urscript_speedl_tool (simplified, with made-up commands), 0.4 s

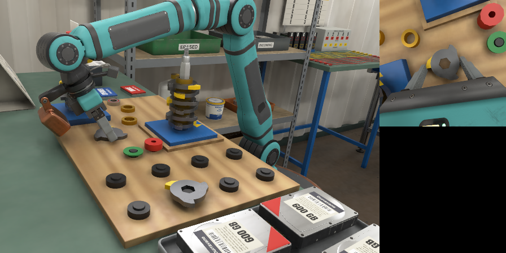R -184 364 833, 40 89 21, 47 0 -88, 81. Camera 1255, 3 38 93, 100 -8 0

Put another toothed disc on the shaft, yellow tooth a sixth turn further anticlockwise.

speedl(in_tool([0.089, 0.012, -0.113, -0.01, 0.00, 0.02]), a=5)
rq_move(102)
